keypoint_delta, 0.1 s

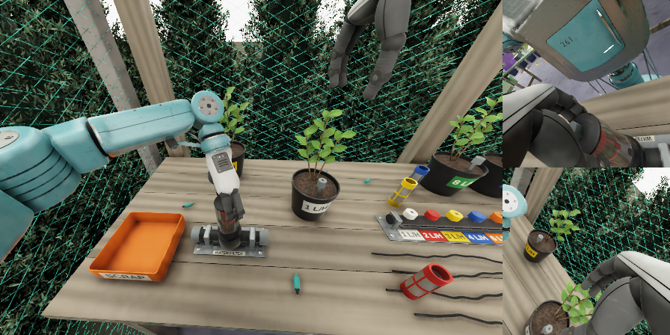R 156 55 282, 0 100 0, -21 0 98, 58, tips 15 11 125, 21 83 126, 4 84 125. L -60 322 263, 0 100 1, -51 -1 86, 49, tips 15 -15 124, 21 -79 125, 4 -79 125. Base. Camera 481, 0 61 79, 100 0 0

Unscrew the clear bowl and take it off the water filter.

R499500500502499495500499504t500500500i500500500m500500500 L500498500489499466510499533t502477495i499516497m500508498 B500500500
